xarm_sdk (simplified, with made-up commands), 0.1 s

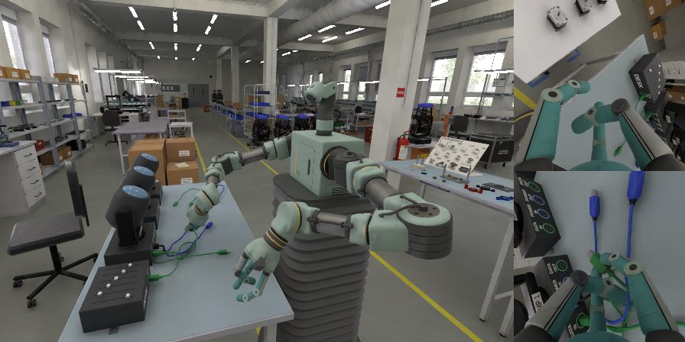R 558 -160 923, 29 -56 -77, -33 70 -64, 22, tips 0 29 102, 14 2 149, -15 3 149. L 465 378 1018, 64 0 -77, 77 0 64, 35, tips 0 -28 102, 21 -12 147, -21 -13 147. Base. Camera 574 932 1505, -27 -92 -29, -96 28 1
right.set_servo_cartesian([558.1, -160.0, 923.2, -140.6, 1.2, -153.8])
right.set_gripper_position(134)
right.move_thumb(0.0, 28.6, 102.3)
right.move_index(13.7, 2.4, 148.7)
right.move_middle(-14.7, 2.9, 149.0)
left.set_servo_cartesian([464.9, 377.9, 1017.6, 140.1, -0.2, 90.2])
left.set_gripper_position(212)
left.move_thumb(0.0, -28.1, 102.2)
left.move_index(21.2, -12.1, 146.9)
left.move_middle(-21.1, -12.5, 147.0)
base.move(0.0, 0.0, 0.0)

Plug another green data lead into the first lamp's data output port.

right.set_servo_cartesian([579.0, -175.3, 919.8, -140.1, 1.3, -135.3])
right.set_gripper_position(44)
right.move_thumb(0.0, 28.4, 101.5)
right.move_index(-4.9, -0.3, 140.4)
right.move_middle(3.4, 1.3, 141.2)
left.set_servo_cartesian([465.0, 378.2, 1017.8, 140.0, -0.2, 90.2])
left.move_thumb(0.0, -28.8, 101.8)
left.move_index(21.4, -12.0, 147.0)
left.move_middle(-21.0, -12.6, 147.0)
base.move(0.0, 0.1, 0.0)
